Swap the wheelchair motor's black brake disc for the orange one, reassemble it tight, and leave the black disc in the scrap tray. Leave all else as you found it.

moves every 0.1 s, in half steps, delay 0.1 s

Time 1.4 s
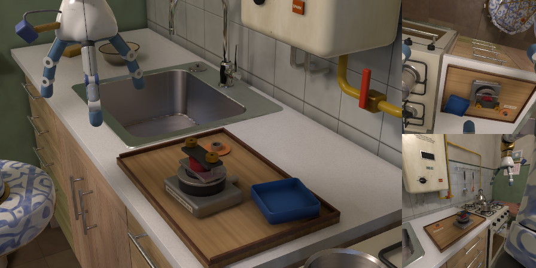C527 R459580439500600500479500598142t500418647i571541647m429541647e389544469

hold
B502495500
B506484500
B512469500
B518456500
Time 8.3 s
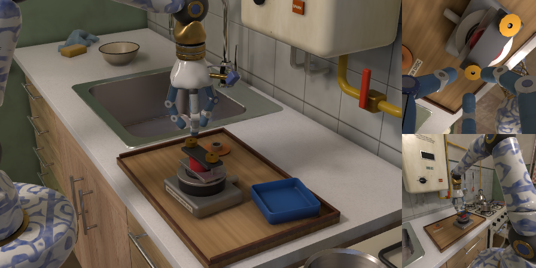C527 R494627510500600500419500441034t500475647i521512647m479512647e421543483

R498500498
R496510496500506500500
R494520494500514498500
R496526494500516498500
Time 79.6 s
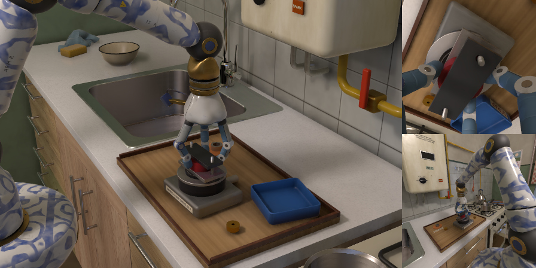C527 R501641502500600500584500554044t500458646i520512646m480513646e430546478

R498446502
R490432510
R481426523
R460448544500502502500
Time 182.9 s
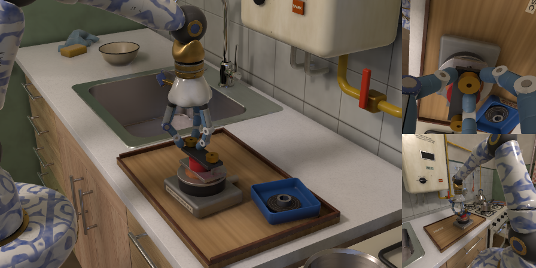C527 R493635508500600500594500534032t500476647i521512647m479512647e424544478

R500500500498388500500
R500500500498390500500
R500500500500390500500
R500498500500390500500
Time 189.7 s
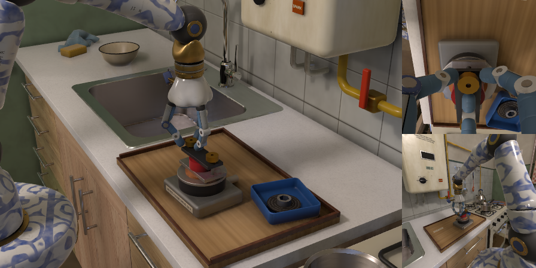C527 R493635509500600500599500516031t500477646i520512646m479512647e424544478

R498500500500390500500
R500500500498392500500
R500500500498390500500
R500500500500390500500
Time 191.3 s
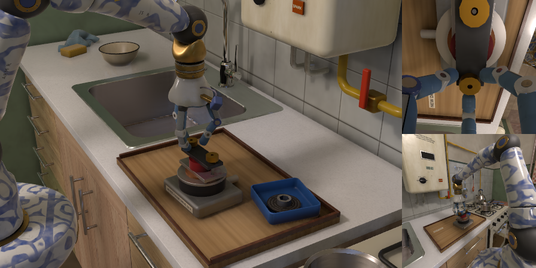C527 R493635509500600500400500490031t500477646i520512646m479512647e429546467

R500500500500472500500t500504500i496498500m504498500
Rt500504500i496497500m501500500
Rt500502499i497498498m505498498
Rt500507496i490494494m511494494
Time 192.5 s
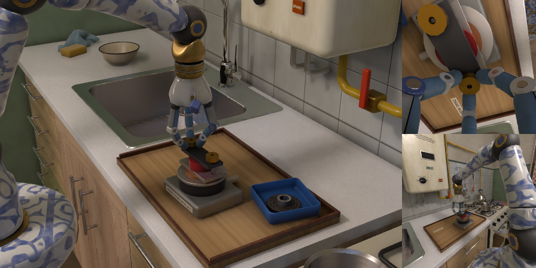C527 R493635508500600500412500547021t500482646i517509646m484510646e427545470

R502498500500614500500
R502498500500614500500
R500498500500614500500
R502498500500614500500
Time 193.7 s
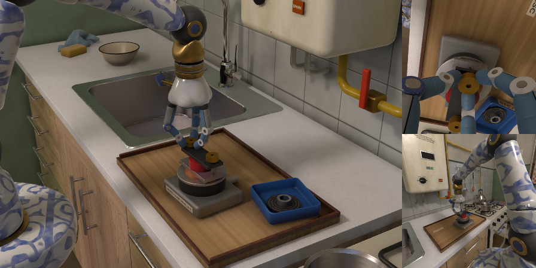C527 R493635509500600500598500518021t500481646i516509646m484508646e424544479

R500498498500612498500i483494491m515491492
R500498498500614498500
R502498498500614500500
R502498498500614500500
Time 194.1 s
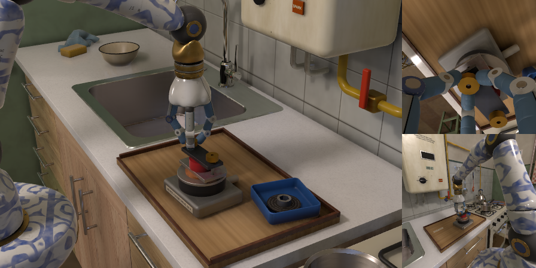C527 R493635509500600500580500440021t500481646i516509646m483508646e423543481

R500498498500616500500
R500498498500616498500
R500498500500616500500
R500496500500614500500e498500502
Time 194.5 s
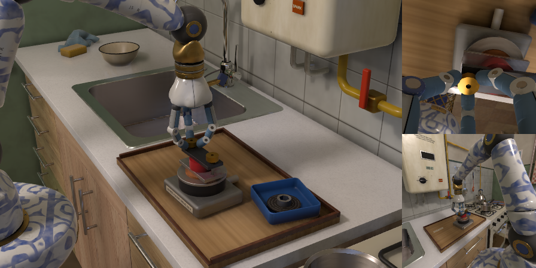C527 R493635509500600500510500400021t500481646i515509645m483508646e422543483

R500498500500610500500
R500498498500586498500i484492491
R500498500500556498500
R500496500500528500500t500511495i487493493m514492492
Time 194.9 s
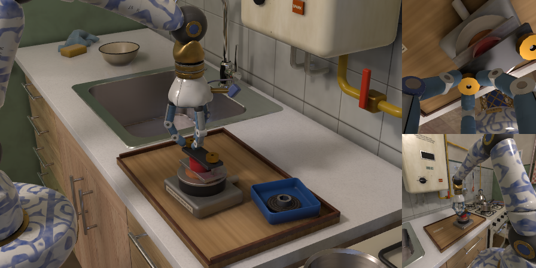C527 R493635508500600500440500420021t500482646i515509645m483508646e422543484

Rt500508496i489495495m511493494
hold
hold
R500498500
Rt500507498i491496496m509495496
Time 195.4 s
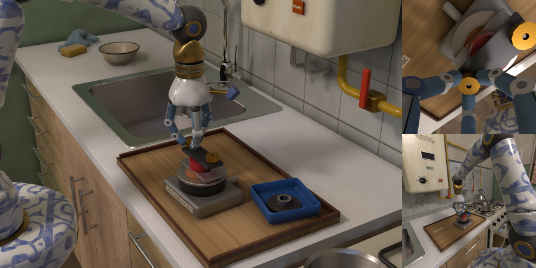C527 R493635509500600500430500428021t500482646i516509646m483509646e421544484

Rt500502499i497499499m503498499
R500498500500496500500t500499500i501500500m499500500
R500498500500476500500t500499500i501501500m499500500
R500498500500452500500t500498500i501501500m498501500
R500500500500424500500t500498500i501501500
R500500500500402500500m499501499
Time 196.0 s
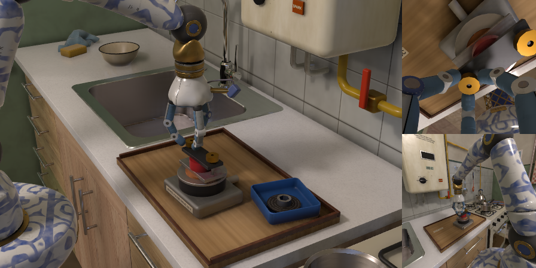C527 R493635509500600500439500421025t500480646i518511647m481510647e422543484

R500500498500390500500i502501500
R500500498500386500500t500499500m499501500
R500500500500386500500t500498500
R500500500500388500500i501500500
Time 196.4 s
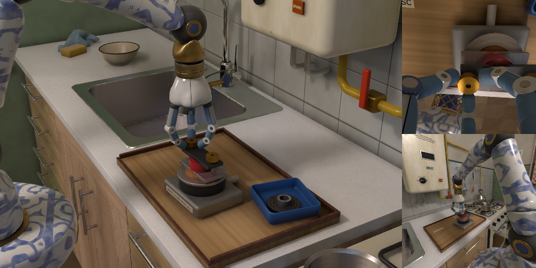C527 R493635508500600500516500401029t500478646i519512647m480511646e422543482

R500500500500388500500i501500500m500501500
R500498500500388500500
R500498500500388500500
R500500500498386500500
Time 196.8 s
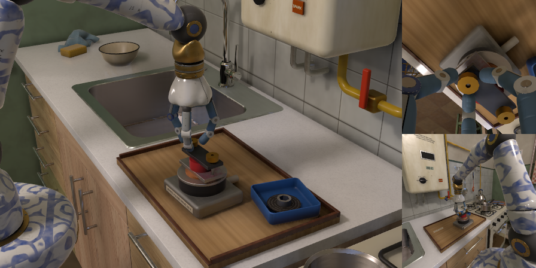C527 R493635509500600500582500443031t500476646i520512647m480512647e423543480

R500500500498388500500
R500500500500388500500
R500500500500388502500
R500500498500392502500t500502500i497499500m502499500
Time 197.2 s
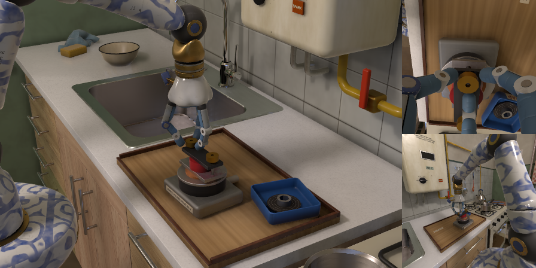C527 R493635509500600500598500521031t500476646i520512647m480512646e423544478

R500500500500414500500t500504500i496498500m504497500
R500500500500444500500i496498500
R498500500500472500500t500504501i496497500m504497500
R500500500t500499500i499499499m501500499
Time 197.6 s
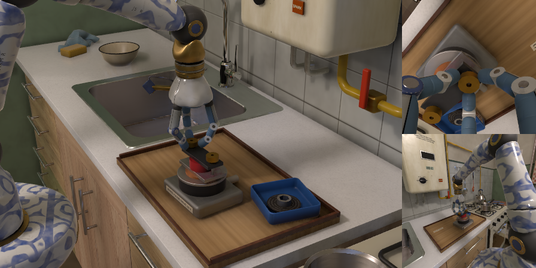C527 R493635508500600500570500571026t500479646i518511647m482510647e424544477

Rt500506497i492495496m508496496
Rt500512494i485490491m516492491
R500500498500504500500t500517492i480487488m521489488
R500498498500526500500
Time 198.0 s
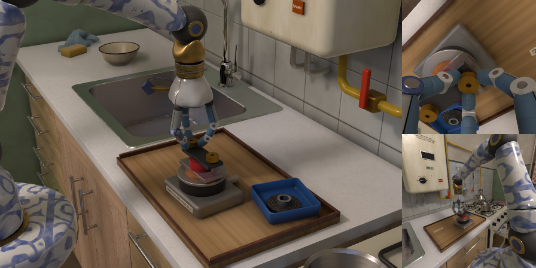C527 R493635509500600500564500577022t500480646i516510646m484509646e424544477

R500498500500550500500i480488488
R500498500500562500500m518488489
R500498500500564500500
R500498500500564500500i478490487m517487489
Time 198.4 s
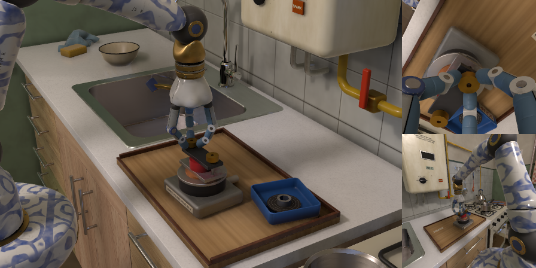C527 R493635508500600500584500555020t500481646i517508646m486510645e424544477

R500498500500564500500
R500498500500566500500
R500498500500566500500
R500498500500564500500
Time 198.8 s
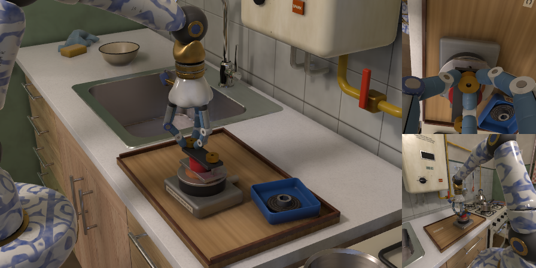C527 R493635508500600500599500517020t500481646i516508646m486509645e424544479

R500498502500564498500
R500498502500564498500
R500498502500564500500
R500498500500566500500i479491488m516486489
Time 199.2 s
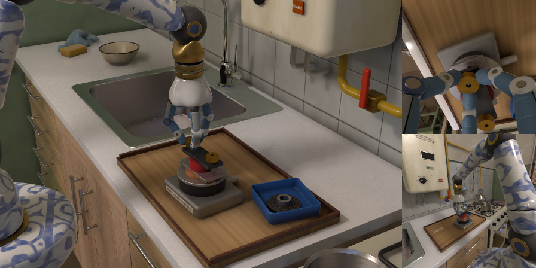C527 R493635508500600500594500465020t500481646i516508646m486509646e423543480

R500498500500566500500
R500498500500564500500i478493488
R500498502500564500500
R500498502500566498500
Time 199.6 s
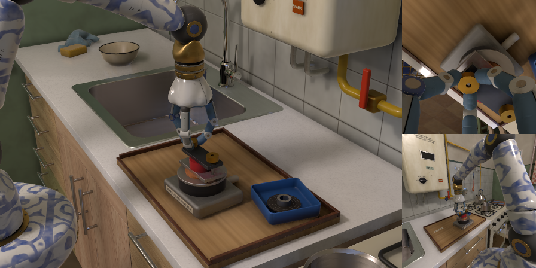C527 R493635508500600500568500426020t500481646i516507646m486510646e423544481

R500498500500566498500i478493488m516484489
R500498500500564500500
R500498500500564500500
R500498500500566500500
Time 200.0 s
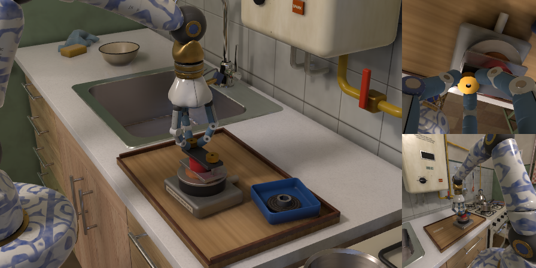C527 R493635508500600500527500404020t500481646i516507646m486510646e422543483

R500498500500566500500i478495488m515483488
R502498500500564500500
R500498500500562498500
R500498500500550498500
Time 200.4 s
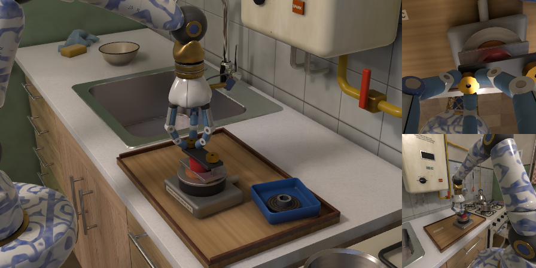C527 R493635508500600500481500402020t500481646i516507646m485510646e422544484

R500496500500532500500i478496489m515481488
R502498500500524500500e502500494
R502498500500522500500
R502496500500522500500
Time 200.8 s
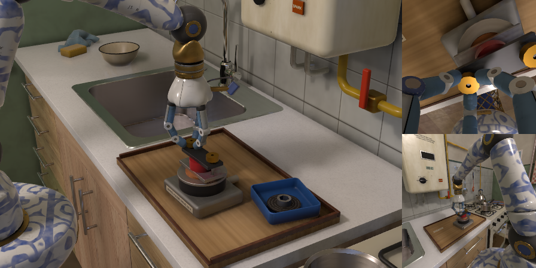C527 R493635508500600500455500411020t500481646i516507646m485510646e422543484

R500500500500494500500
Rt501515492i477497488m514480488
hold
hold
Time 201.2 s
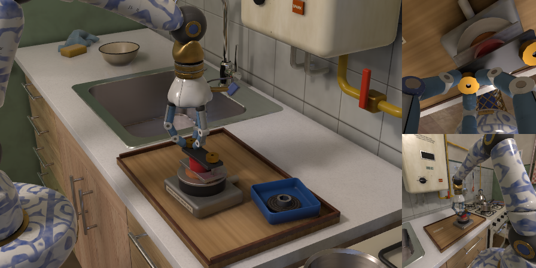C527 R493635508500600500455500411020t500481646i516508646m485509646e422543484

hold
R500498500500500500500t500509496i488497494m510491494
R500498500500498500500t500501500i499500500m501499500
Rt500499500i501500500m500501500
Rt500498500i501501500m499500500
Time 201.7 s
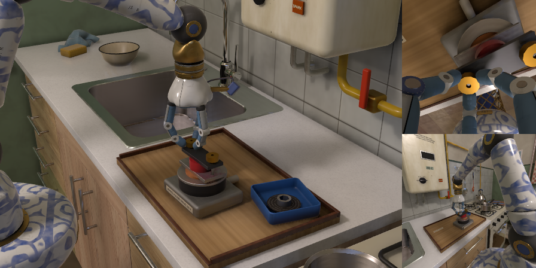C527 R493635509500600500456500410022t500480646i517509646m484510646e422544484

Rt500498499i501501499m498500499
Rt500498500i501502500m498500500
Rt500498500i502502500m497500500
R500490500t500499500i501501500m498500500
R500474500t500499500i502501500m498501500
R502466496500488500500t500499500i502501500m498501500
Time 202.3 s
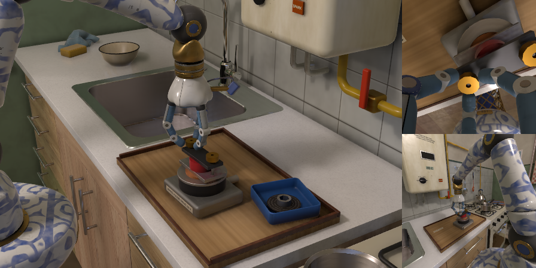C527 R493635508500600500456500410028t500477646i519511646m481511646e421543484

R507472488500466500500t500498501i502501501
R513482479500438500500
R515486477500414500500i501501501
R515490475500398500500m500501500
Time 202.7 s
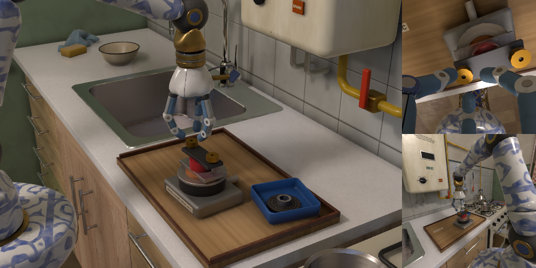C527 R495629506500600500478500403032t500475646i521512646m479512646e421543482

R517492475498392500500
R517494473498390500500
R517494473500390500500
R515494473500392502500
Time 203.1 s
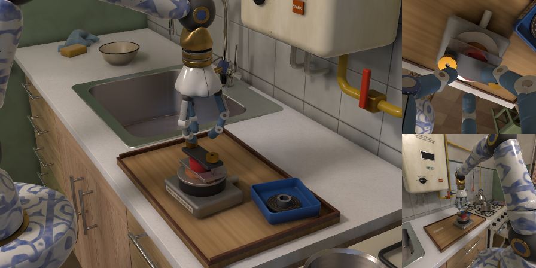C527 R498627501500600500551499414033t500475647i521512647m479513646e422543479

R517496473500392500500
R517498475500394500500
R517500473500398500500
R515504477498418500500
